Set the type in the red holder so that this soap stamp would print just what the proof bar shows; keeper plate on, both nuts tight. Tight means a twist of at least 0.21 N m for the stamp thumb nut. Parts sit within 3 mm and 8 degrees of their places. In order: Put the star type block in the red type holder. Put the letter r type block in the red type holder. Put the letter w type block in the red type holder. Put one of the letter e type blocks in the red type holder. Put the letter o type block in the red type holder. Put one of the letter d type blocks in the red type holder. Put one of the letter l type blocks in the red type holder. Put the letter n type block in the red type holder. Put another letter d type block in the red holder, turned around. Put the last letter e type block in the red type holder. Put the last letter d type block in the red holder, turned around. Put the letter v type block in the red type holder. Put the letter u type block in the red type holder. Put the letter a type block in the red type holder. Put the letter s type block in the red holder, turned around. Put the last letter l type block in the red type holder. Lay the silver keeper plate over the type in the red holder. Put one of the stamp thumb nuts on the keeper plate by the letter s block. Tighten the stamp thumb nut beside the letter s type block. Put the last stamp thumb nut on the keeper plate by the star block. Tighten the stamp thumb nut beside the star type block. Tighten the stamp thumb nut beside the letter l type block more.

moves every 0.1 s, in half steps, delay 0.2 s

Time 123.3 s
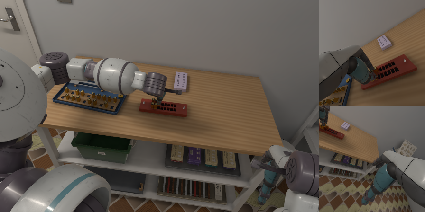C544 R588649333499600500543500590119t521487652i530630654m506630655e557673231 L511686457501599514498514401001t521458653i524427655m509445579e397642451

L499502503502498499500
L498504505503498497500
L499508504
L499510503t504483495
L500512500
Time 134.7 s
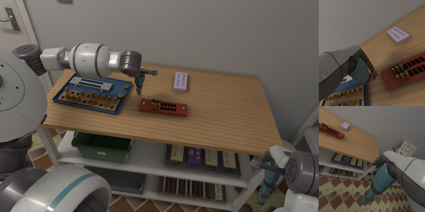C544 R588649333499600500543500590119t521487652i530630654m506630655e557673231 L488681470499600499496499400002t521458653i524428655m509444579e369638456

L595504486e594502484
L579510489e577506483
L563514493502500499500e560504485
L537518496
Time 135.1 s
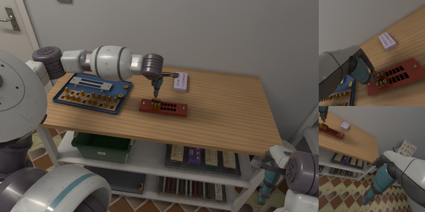C544 R588649333499600500543500590119t521487652i530630654m506630655e557673231 L509682467500600499498499400002t521458653i524428655m509444579e391637453

L518518498
hold
L500504500
hold
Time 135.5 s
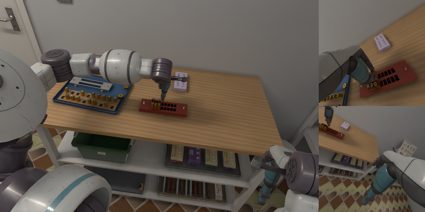C544 R588649333499600500543500590119t521487652i530630654m506630655e557673231 L516685466499600500498500400002t521458653i524428655m509444579e400638451

L500500500
hold
L499504503500498500500
L497508503500496500500
L499512503
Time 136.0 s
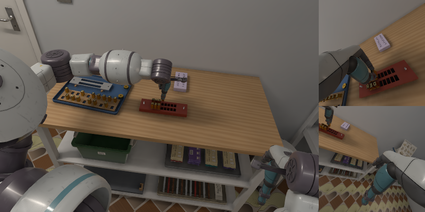C544 R588649333499600500543500590119t521487652i530630654m506630655e557673231 L516686466500600500498500400002t521458653i524428655m509444579e400639451

L500510500
L500510500
L500510500
L500512500
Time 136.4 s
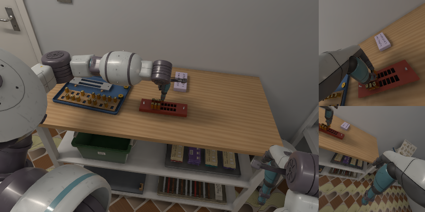C544 R588649333499600500543500590119t521487652i530630654m506630655e557673231 L516688466500600500499500400002t521458653i524428655m509444579e400640450

L500510500
L500510500
L500510500
L500512500
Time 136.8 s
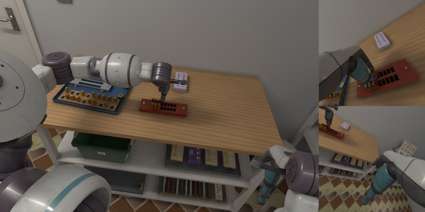C544 R588649333499600500543500590119t521487652i530630654m506630655e557673231 L516690466500600500499500400002t521458653i524428655m509444579e400641450

L500512500t503483494
L500512500
L500510500
L500510500e498498501
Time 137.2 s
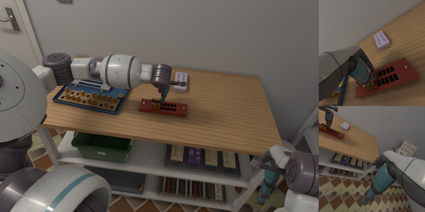C544 R588649333499600500543500590119t521487652i530630654m506630655e557673231 L516692466500600500499500400002t521458653i524428655m509444579e400643450

L500510500
L500510500
L500510500
hold
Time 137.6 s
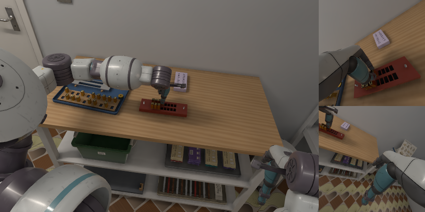C544 R588649333499600500543500590119t521487652i530630654m506630655e557673231 L516694466500600500499500400002t521458653i524428655m509444579e400643450

hold
L500500500
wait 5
Lt502492498i501509498
Lt500499500i500501500
Lt500501500i500499500
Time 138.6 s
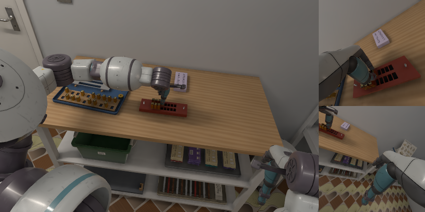C544 R588649333499600500543500590119t521487652i530630654m506630655e557673231 L516695466500600500499500400002t521458653i524428655m509444579e400644450

hold
Lt500500499i500499499
Lt500501500
Lt500502500i499498500
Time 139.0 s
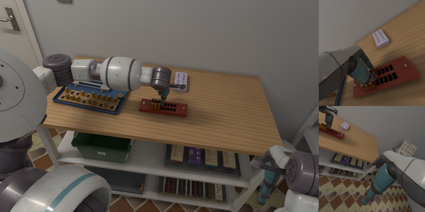C544 R588649333499600500543500590119t521487652i530630654m506630655e557673231 L516695466500600500499500400005t521460653i524426655m509444579e400644450

Li500498500
L500496500
L500490500i500498500m500499504
L500482500t500499500m500502508
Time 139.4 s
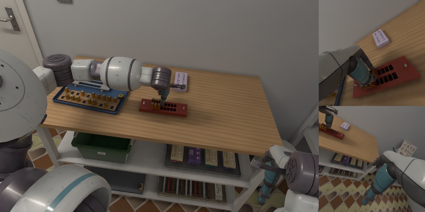C544 R588649333499600500543500590119t521487652i530630654m506630655e557673231 L516695466500600500499500400007t521462653i524424655m509444579e400644450

L500474500m500501505
L494470500m500501508
L481468500t500500501m500500507
L458472502
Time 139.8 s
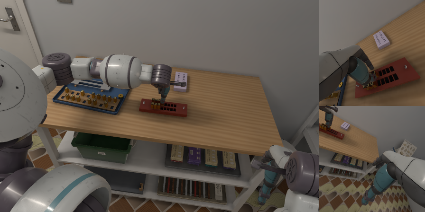C544 R588649333499600500543500590119t521487652i530630654m506630655e557673231 L516691466500600500499500400007t521461653i524422655m509445585e400642450

L433480502500502500500e436490516
L411490502m500500502e411496519
L397496502498502501500e398498517
L392498502498502501500e390502513
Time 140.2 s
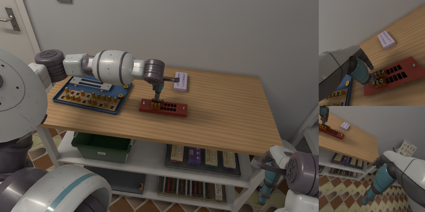C544 R588649333499600500543500590119t521487652i530630654m506630655e557673231 L506686467500600501499501400007t521461654i524422655m509445592e392640452

L391500503498504501500e388502508
L391502503e389502503
L391502503499504503500e387502498
L390502501e389500492
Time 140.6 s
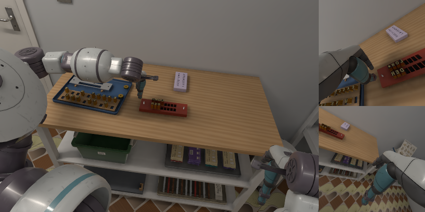C544 R588649333499600500543500590119t521487652i530630654m506630655e557673231 L484686467501600501496501400007t521461654i524422655m509446593e371640455

L391500503498504501500e389494486
L391500503
L389500503498504501500
L391500503e387498468
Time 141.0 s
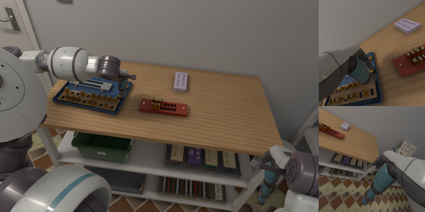C544 R588649333499600500543500590119t521487652i530630654m506630655e557673231 L462686468501600501494501400007t521461654i524422655m509446593e348640454

L391500503499504503500e385492462
L392500502e387488457
L390502501498504501500e384490448
L391502503e386490441
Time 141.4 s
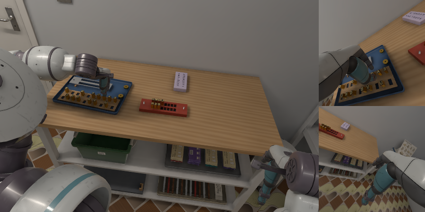C544 R588649333499600500543500590119t521487652i530630654m506630655e557673231 L439686469500600500491500400007t521461654i524422655m509446593e324640448

L391502503500502500500e388490434
L392504502500502500500
L392508502
L403514502498502501500
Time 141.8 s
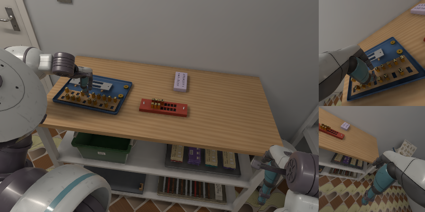C544 R588649333499600500543500590119t521487652i530630654m506630655e557673231 L417686469500600500489500401007t521461654i524422655m509446593e300638436

L422522502
L450526503
L477526502500500500500
L494520500
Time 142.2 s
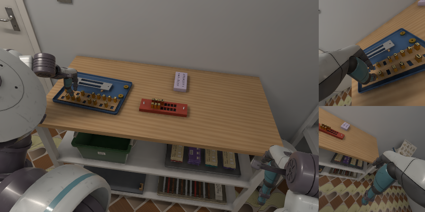C544 R588649333499600500543500590119t521487652i530630654m506630655e557673231 L399689470500600500488500401007t521461654i524422655m509446593e282637422

hold
hold
L500500500
hold
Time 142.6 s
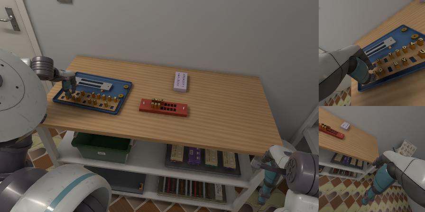C544 R588649333499600500543500590119t521487652i530630654m506630655e557673231 L397693470500600500488500401007t521461654i524422655m509446593e279637419

L500506500t500503500i499498500
L501514502t500504500i499496500
L501522502
L501524502i500498500
L500518500
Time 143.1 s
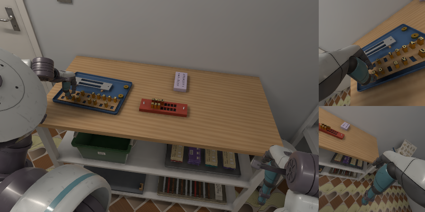C544 R588649333499600500543500590119t521487652i530630654m506630655e557673231 L397695470500600500488500401011t521464654i523420655m509446593e279637419

hold
hold
L500500500
hold
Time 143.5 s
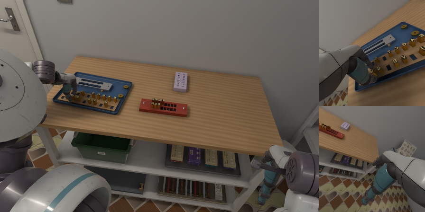C544 R588649333499600500543500590119t521487652i530630654m506630655e557673231 L397698470500600500488500401012t521465654i523419655m509445593e279639419

Lt500494500i500504500
Lt500493500i500505500
Lt500493499i500505500
Lt501494499i501506500
Lt501495500i501506500
Lt501498499i501503499
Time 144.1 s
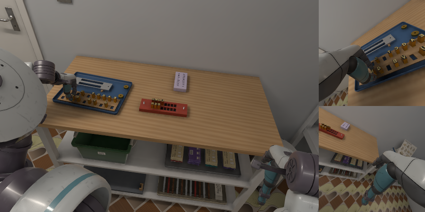C544 R588649333499600500543500590119t521487652i530630654m506630655e557673231 L397698470500600500488500401004t521459654i523423655m509445593e279639419

Lt501491497i501509497m500500497
Lt501484494i502515494m500501496
L500498500t502483494i503517494
L500492500t502483495i503517494m500500496
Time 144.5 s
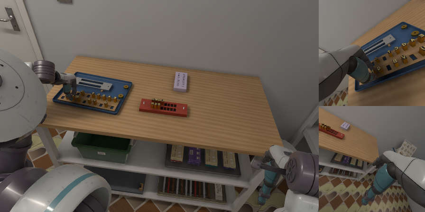C544 R588649333499600500543500590119t521487652i530630654m506630655e557673231 L397698470500600500488500401002t521458653i524425655m509445593e279639419

L500486500m500500496
L500478500m500500496
L500472500m500500496e498486501
L500464500
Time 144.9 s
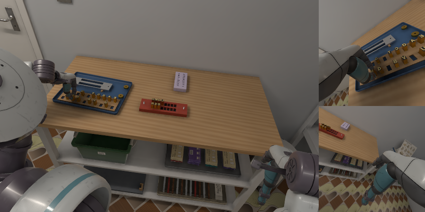C544 R588649333499600500543500590119t521487652i530630654m506630655e557673231 L397696470500600500488500401000t521456653i524426655m509446587e279638419

L504458499m500500496
L508452497
L528454496501500502500m500500497
L557462495503500501500
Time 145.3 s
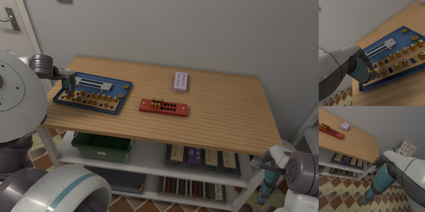C544 R588649333499600500543500590119t521487652i530630654m506630655e557673232 L397689470500600500488500401000t521456653i524426655m509446583e279636419

L586476491503498501500m500499498e578502570
L603488491502498499500e595504577
L610496489504498499500e606506577
L612500486504498501500e613510575
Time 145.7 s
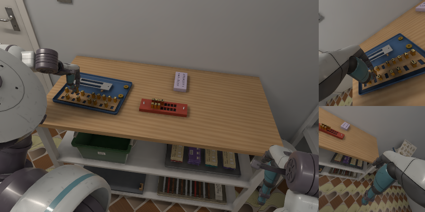C544 R588649333499600500543500590119t521487652i530630654m506630655e557673231 L407682469500600501489501401000t521456653i524426655m509446580e288636428

L612500486504498501500e619510568
L612498488504496499500e619508560
L612500488506496498500e622508552
L612500488e620506545
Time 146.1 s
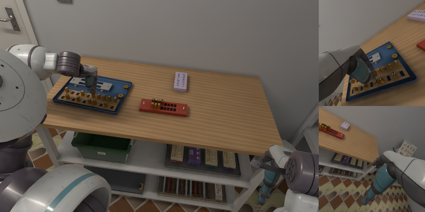C544 R588649333499600500543500590119t521487652i530630654m506630655e557673231 L430681466500600503490503401000t521456653i524426655m509445579e311637443

L612500488504498501500e620506538
L610500487506496500500e623504531
L612500486e623504524
L612500486506498498500e620502517
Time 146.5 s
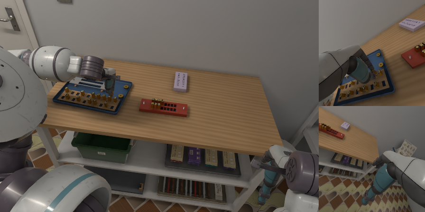C544 R588649333499600500543500590119t521487652i530630654m506630655e557673231 L453681464501600506493506400000t521456653i524426655m509445579e336638452

L610500487506498498500e616502510
L610500487506498498500e618500503
L610500489504498499500e620496498
L612500488504498499500e616498493
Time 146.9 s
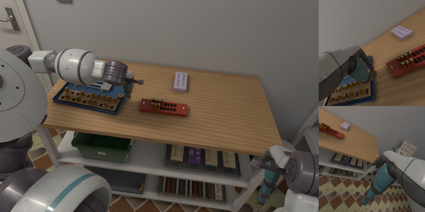C544 R588649333499600500543500590119t521487652i530630654m506630655e557673231 L475681461501600510495510401000t521456653i524426655m509445579e361639456

L608500487504498499500e608502487
L604502487506498498500e602500483
L590508490e587500482
L573512491e572502483
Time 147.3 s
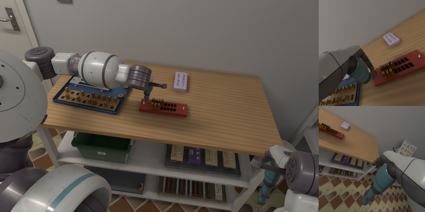C544 R588649333499600500543500590119t521487652i530630654m506630655e557673231 L498681458501599512497512401000t521456653i524426655m509445579e385639454

L549516495
L527518499501500497500
L509514501
hold
